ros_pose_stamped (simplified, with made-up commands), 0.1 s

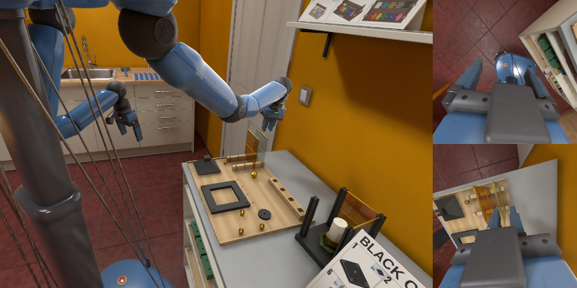R 715 -236 213, 16 21 -96, 80 -61 0, 23. L 303 239 157, 20 2 -98, 10 -99 0, 94. Base. Camera -258 -640 671, 72 51 -48, 60 -79 6
right_pose: {position: {x: 0.7152, y: -0.2365, z: 0.2135}, orientation: {x: -0.888, y: -0.440, z: -0.122, w: 0.059}}
right_gripper: {position: 0.0229}
left_pose: {position: {x: 0.3027, y: 0.2393, z: 0.1569}, orientation: {x: -0.993, y: -0.050, z: -0.103, w: 0.006}}
left_gripper: {position: 0.0940}
base: {forward: 0.0000, left: 0.0000, turn_left: 0.000}

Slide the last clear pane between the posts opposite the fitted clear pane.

right_pose: {position: {x: 0.7168, y: -0.2163, z: 0.2049}, orientation: {x: -0.877, y: -0.461, z: -0.117, w: 0.061}}
left_pose: {position: {x: 0.3025, y: 0.2390, z: 0.1570}, orientation: {x: -0.993, y: -0.050, z: -0.104, w: 0.006}}
base: {forward: 0.0001, left: 0.0001, turn_left: 0.000}
